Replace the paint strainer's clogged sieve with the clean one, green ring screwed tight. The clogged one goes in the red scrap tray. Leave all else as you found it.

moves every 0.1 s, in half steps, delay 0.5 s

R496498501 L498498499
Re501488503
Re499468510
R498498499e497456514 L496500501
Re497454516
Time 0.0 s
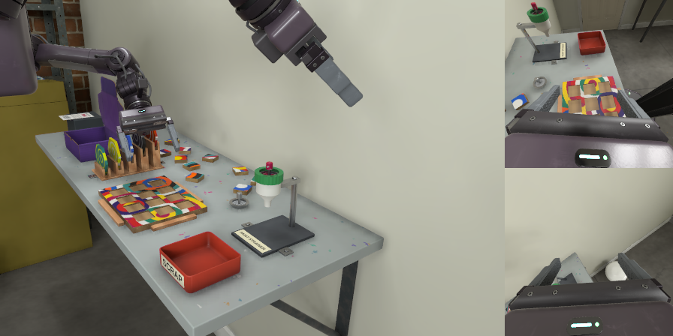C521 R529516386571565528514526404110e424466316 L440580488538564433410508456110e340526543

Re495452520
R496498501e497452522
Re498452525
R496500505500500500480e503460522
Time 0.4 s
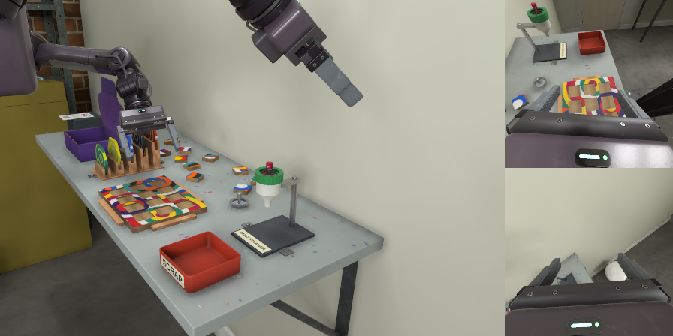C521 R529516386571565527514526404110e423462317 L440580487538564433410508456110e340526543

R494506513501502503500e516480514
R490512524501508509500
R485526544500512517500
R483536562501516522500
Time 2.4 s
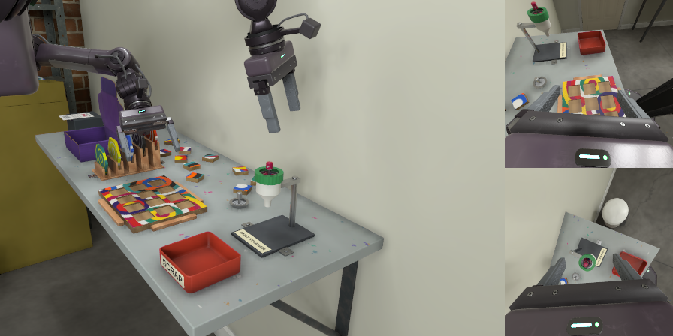C521 R515543437527596507454519413090e472443366 L440580488538564433410508456110e340526543

hold
hold
R499500497
hold
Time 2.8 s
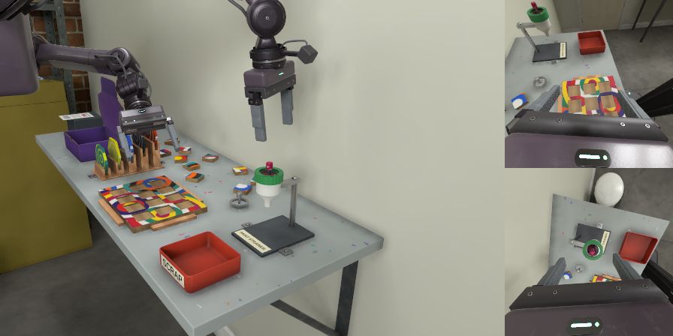C521 R512552447513599507442513419090e480450378 L440580488538564433410508456110e340526543

hold
hold
hold
hold
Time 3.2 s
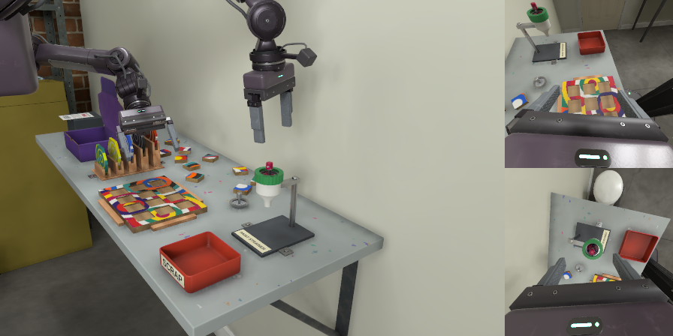C521 R511553447512599507442513420090e481450379 L440580488538564433410508456110e340526543

hold
R497496497
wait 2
R496500499500500500489
R496506499499504502500
R496516501499508504500
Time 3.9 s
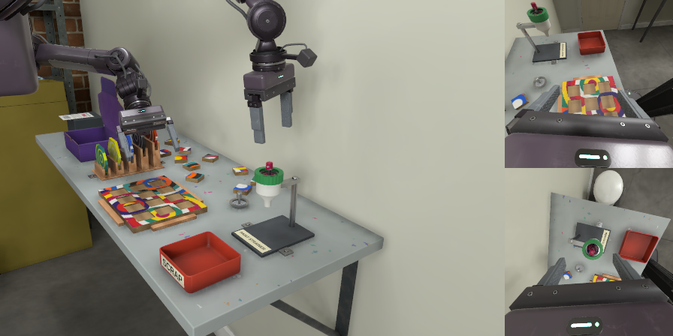C521 R511553447512599507442513420090e480450379 L440580488538564433410508456110e340526543

R495532502497514508500
R494546504496520511500
R492552506494524513500
R492548506494524511500
R492536504497516508500
